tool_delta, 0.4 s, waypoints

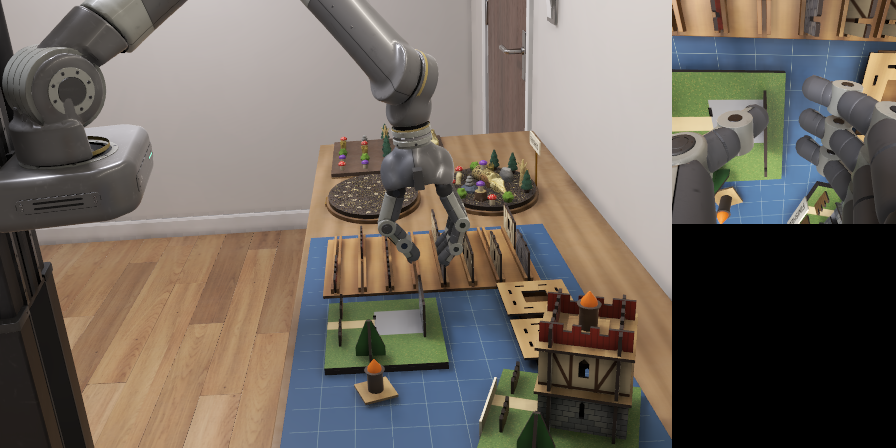R 109 503 1128, 9 100 -1, 99 -9 -4, 26, tips 0 -26 176, 30 24 178, 0 24 178, -30 23 178. Base. Camera 624, -3 37 93, 100 8 0

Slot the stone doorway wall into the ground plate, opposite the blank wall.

R609529507503501498502t500500500i500501500m500501500r500501500 B500500500
